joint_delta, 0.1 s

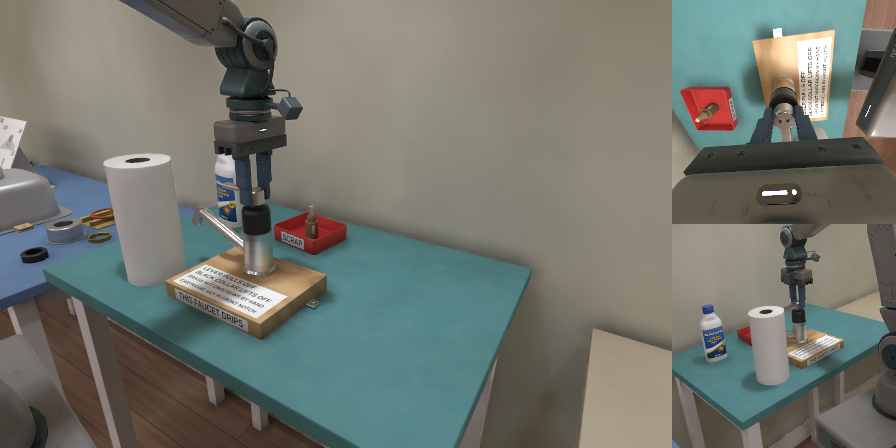R joints -4 10 -1 106 1 65 86, 490 28 172, -1 0 -100, -99 -13 1, 30. Torso joints 434. Camera 101 -495 385, 69 61 -38, 67 -75 1

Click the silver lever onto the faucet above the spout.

R501496500500502497498536
